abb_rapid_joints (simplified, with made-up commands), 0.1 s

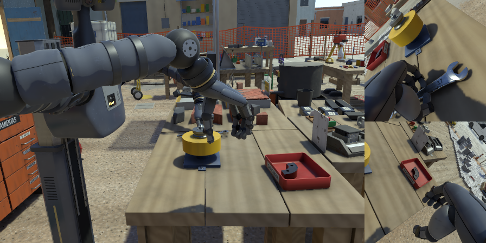R joints 126 73 -113 113 101 -59 4, 497 -286 194, 0 0 -100, 82 58 0, 52, tips 15 13 124, 21 80 125, 4 80 125, -13 81 122, -28 83 109. L joints 85 76 -103 123 108 -43 -45, 391 217 10, 1 -6 -100, -21 98 -6, 5, tips 18 -32 107, 19 -60 108, 7 -43 66, -10 -40 59, -21 -40 53. Torso joints 642. Base. Camera 509 -911 415, -16 94 -29, 99 15 -5
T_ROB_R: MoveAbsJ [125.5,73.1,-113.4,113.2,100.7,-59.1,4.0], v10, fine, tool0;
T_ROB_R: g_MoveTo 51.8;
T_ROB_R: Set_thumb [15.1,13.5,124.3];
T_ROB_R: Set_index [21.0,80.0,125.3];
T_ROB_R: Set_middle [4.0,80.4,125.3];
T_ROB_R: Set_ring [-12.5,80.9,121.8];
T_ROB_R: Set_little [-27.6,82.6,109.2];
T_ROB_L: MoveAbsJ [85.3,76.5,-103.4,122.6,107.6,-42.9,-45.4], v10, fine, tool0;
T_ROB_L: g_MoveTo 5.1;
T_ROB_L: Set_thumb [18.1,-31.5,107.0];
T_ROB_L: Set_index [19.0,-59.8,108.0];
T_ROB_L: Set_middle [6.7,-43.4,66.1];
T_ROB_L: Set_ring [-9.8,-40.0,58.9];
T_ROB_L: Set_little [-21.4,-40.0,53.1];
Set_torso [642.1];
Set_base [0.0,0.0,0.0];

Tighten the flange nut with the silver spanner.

T_ROB_R: MoveAbsJ [122.2,68.3,-111.2,110.8,107.1,-57.6,-5.6], v200, fine, tool0;
T_ROB_R: g_MoveTo 51.7;
T_ROB_R: Set_thumb [15.3,13.2,124.3];
T_ROB_R: Set_index [20.3,80.4,125.3];
T_ROB_R: Set_middle [4.0,80.3,125.3];
T_ROB_R: Set_ring [-12.6,81.2,121.8];
T_ROB_R: Set_little [-27.4,82.5,108.7];
T_ROB_L: MoveAbsJ [88.2,77.9,-100.4,124.3,109.3,-47.2,-42.7], v200, fine, tool0;
T_ROB_L: g_MoveTo 0.0;
T_ROB_L: Set_thumb [18.1,-37.5,103.4];
T_ROB_L: Set_index [20.1,-52.0,103.4];
T_ROB_L: Set_middle [6.7,-43.4,64.0];
T_ROB_L: Set_ring [-9.9,-40.6,57.7];
T_ROB_L: Set_little [-21.1,-40.4,52.5];
